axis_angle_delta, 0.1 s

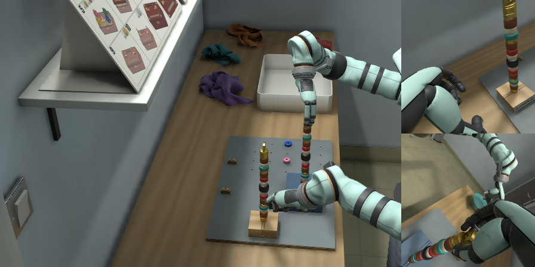R 499 1 290, 1 0 -100, -12 99 0, 24, tips 12 21 104, 18 57 105, 3 58 105. L 544 294 196, -1 -42 -91, -100 2 0, 29, tips 13 -11 91, 13 -68 91, 5 -37 62. Base. Camera 516 1463 1176, 17 -83 -54, -98 -17 -5

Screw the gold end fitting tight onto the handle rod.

right position: 0.0 0.0 0.0; rotation: -0.01 0.01 1.00 8.5; gripper: 2.4; thumb: 0.0 0.0 0.0; index: 0.0 0.0 0.0; middle: 0.0 0.0 0.0
left position: 0.0 0.0 0.0; gripper: 2.9; thumb: 0.0 0.0 0.0; index: 0.0 0.0 0.0; middle: 0.0 0.0 0.0
base: 0.0 0.0 0.0
